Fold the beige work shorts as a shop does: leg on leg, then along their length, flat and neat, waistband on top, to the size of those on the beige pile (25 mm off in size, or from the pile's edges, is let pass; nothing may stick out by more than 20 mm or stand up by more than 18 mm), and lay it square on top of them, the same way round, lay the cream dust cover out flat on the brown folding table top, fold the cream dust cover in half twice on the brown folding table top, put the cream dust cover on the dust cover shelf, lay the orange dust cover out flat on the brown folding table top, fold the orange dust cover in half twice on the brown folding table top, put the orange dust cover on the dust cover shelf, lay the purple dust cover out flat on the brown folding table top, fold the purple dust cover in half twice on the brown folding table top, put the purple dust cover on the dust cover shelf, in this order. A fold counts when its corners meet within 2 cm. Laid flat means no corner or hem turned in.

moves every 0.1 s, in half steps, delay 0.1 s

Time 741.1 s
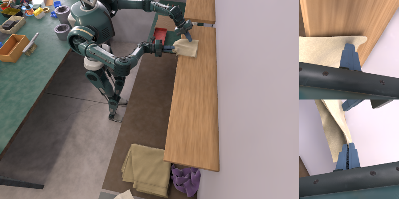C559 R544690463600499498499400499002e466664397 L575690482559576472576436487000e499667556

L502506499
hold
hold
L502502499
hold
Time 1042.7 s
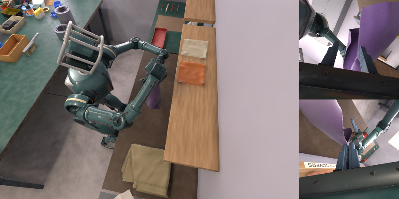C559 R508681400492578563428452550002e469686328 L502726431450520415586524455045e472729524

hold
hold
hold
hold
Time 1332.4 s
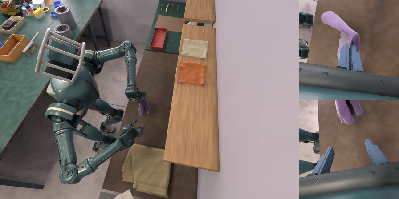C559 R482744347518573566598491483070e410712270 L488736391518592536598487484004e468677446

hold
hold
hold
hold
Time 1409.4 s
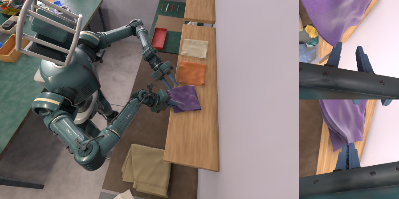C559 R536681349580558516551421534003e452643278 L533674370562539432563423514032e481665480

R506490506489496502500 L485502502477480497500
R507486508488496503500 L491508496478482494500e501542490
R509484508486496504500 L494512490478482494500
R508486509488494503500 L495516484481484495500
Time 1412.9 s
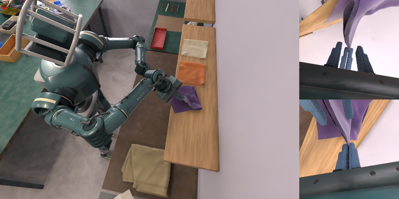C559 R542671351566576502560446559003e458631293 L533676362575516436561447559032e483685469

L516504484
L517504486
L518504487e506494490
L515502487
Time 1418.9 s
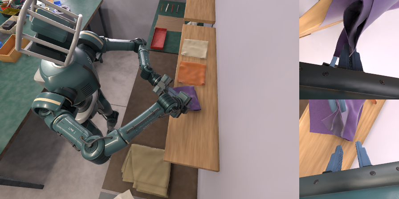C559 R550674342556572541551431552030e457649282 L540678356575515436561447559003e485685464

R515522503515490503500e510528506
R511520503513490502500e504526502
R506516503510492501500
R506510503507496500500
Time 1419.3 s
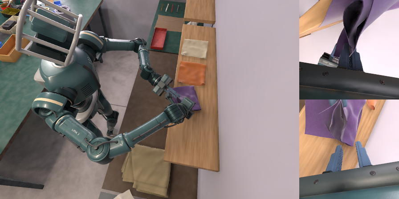C559 R553679343551568553548427548030e459654283 L540678356575515436561447559003e485685464

hold
hold
hold
hold
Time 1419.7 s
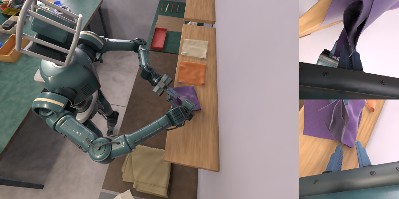C559 R554680343550567555548426547030e459655283 L540678356575515436561447559003e485685464

R497502499500500500515
R494504497
R489506497
R489506497501500502500
R491510501
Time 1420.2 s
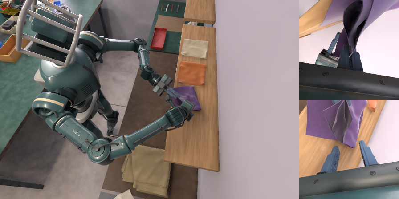C559 R552680343550567555548426547045e458655281 L540678356575515436561447559003e485685464

R494512501
R497514506
R499512510
R500512512
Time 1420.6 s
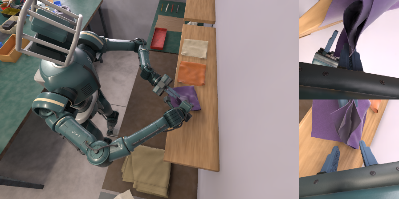C559 R551683344549567556548426546045e458657281 L540678356575515436561447559003e485685464

R500510512
R501508513
R502504515
R505504516
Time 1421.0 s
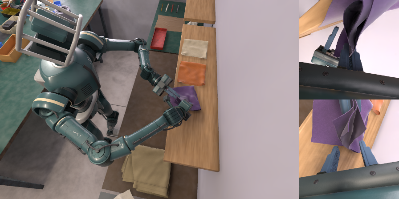C559 R551685346549567556548426546045e459657282 L540678356575515436561447559003e485685464

R508502514
R509500511
R509500508
R506500506
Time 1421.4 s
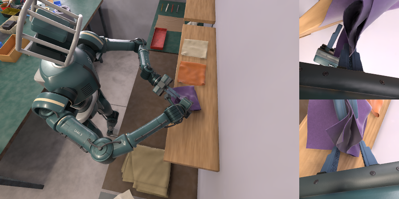C559 R553685349549567556548426547045e460657284 L540678356575515436561447559003e485685464

R505500504
hold
hold
hold
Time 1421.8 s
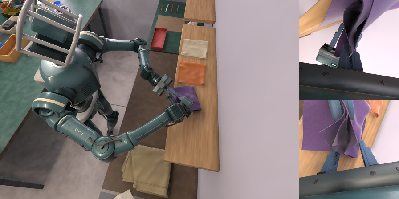C559 R554685350549567556548426547045e461657285 L540678356575515436561447559003e485685464

R501502502502500499496
R503502501
R507502500499500498496
R510502501
R510502501500500500496
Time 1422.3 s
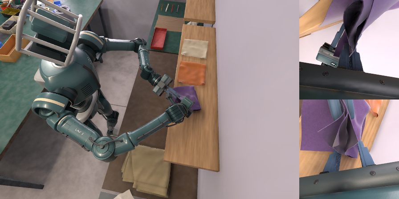C559 R555686350550566556547425547037e462658286 L540678356575515436561447559003e485685464

R510500501
R511500503500500500496
R511498503
R511498503
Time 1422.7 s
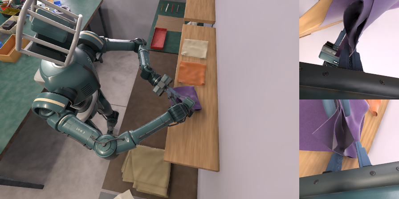C559 R557686351550566556548425546029e463658289 L540678356575515436561447559003e485685464

R510498501
R510498501
R509498499
R505498501500500500503
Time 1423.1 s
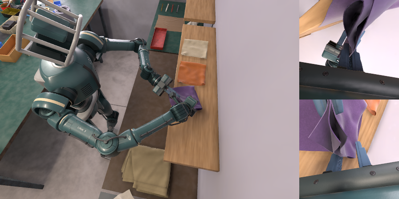C559 R559685351550566556548425546029e464658291 L540678356575515436561447559003e485685464

R505498501
R503498501500500500496
hold
hold
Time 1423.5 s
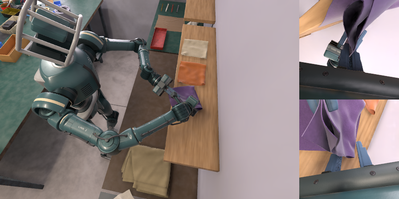C559 R560685351550566556548425546028e465658292 L540678356575515436561447559003e485685464

hold
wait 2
R497504499500500500496
R496508498
R495510496500500500496e495498491
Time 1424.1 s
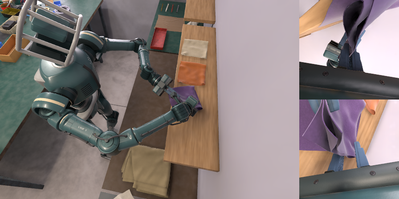C559 R560686351550566556548425546024e464659291 L540678356575515436561447559003e485685464

R497506495
R498502497500500500496
R500502500500500500500
R500500500
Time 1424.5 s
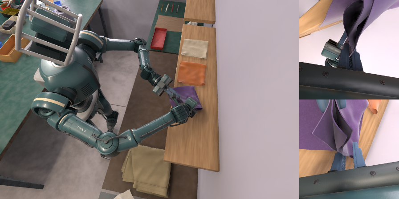C559 R559687350550566556548425546016e464658290 L540678356575515436561447559003e485685464

hold
hold
R500500500500500500496
R500502500
R499502498500500500497
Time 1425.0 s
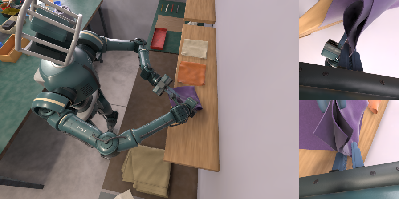C559 R559687350550566556548425546012e464658290 L540678356575515436561447559003e485685464

R496504498
R496504498500500500497
hold
hold
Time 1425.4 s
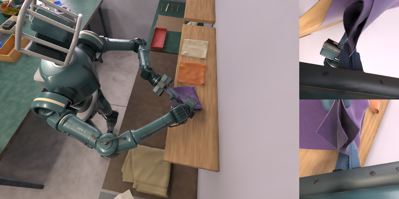C559 R559687350550566556548425546003e463659289 L540678356575515436561447559003e485685464

R500502500
R500502500500500500497
hold
hold
R500500500500500500506 L500502500506500499500
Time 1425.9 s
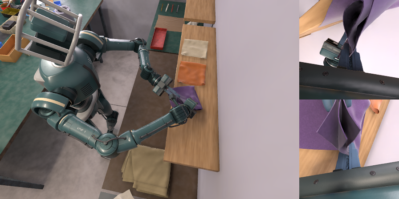C559 R559688350550566556548425546003e463659289 L540678356575515436561447559003e485685464

L499504498512502497500
L497506499518504494500
L498508501522506494500
L498508501527506494500
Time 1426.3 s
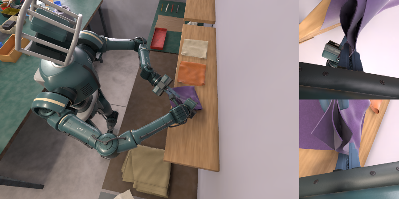C559 R559688350550566556548425546003e463659289 L540679356574519436561440552003e486680464

L498508501526506492500
L497508499526508492500
L498508501527508494500
L499508503527506494500
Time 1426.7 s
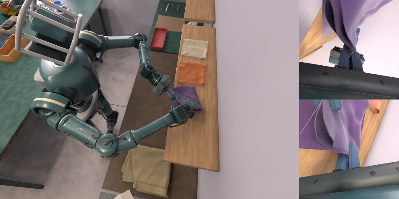C559 R559688350550566556548425546003e463659289 L539680356572528437559428536003e487673464

L501510502526506492500
L500510500526506492500
L500508500526506492500
L498508501526506492500e504464495
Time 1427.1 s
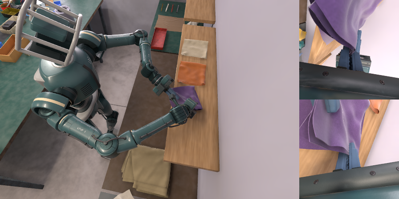C559 R559688350550566556548425546003e463659289 L539683356571536440556419518003e488667463

L498510501527506494500
L500510500527506494500
L501508502525506495500
L499508503524506493500
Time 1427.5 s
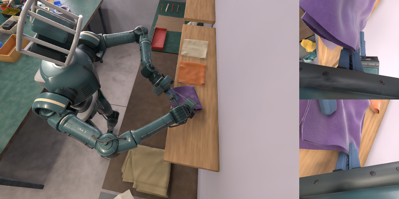C559 R559688350550566556548425546003e463659289 L539685356570544444553415499003e489660461

L498510501526506492500
L498510501524506493500
L499512503522506494500
L501512502519504496500
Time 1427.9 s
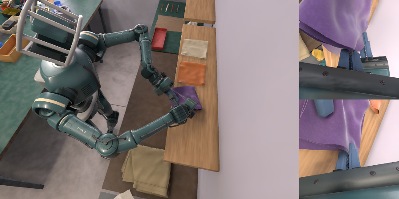C559 R559688350550566556548425546003e463659289 L539686357571550450547414482004e490656459

L501512502515504498500
L498510501511502498500
L498508501506502499500
L498506501504502500506
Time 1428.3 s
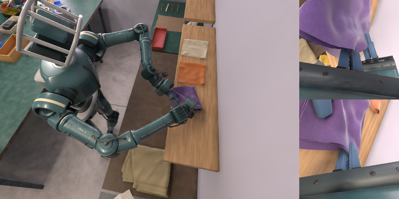C559 R559688350550566556547425546003e463659289 L539688357571553453545415472004e490655457

hold
L498502501
hold
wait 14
L500500500501500502514
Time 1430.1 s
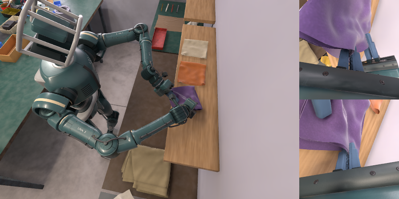C559 R559688350550566556547425546003e463659289 L539689357571553453544415471004e490655457

L499500498501500502509
L499500498
hold
R498500501
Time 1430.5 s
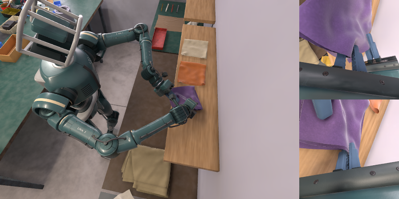C559 R559688350550566556548425546003e463659289 L539689357570554454545416470013e490654457

L500498500
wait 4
L500502500
L500506500
L500508500
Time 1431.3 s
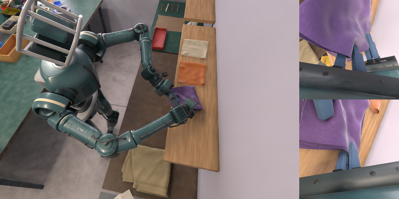C559 R559688350550566556548425546003e463659289 L539689357570554454545416470013e490655457

L500508500
hold
L500504500
hold
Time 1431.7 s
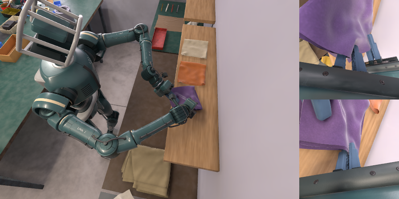C559 R558688350550566556548425546003e463659289 L539690357571553453544415470013e490655457

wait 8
R502500499
R504502500
R504502500
R506504499
R506504499
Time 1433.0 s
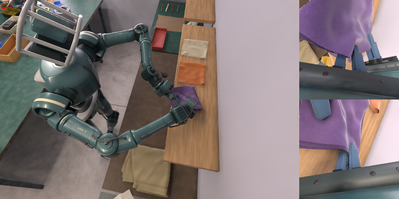C559 R559688350550566556548425546003e464660290 L539690357571553453544415470013e490655457

R507504500
R507502500
R507504500
R507504500
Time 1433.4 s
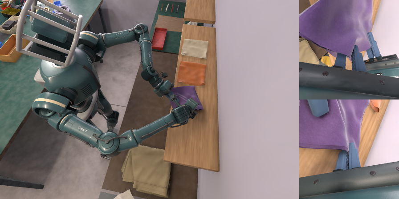C559 R561688350550566556548425546003e465660291 L539690357571553453544415470013e490655457

R506502499
R506502499
R506502499
R507502500
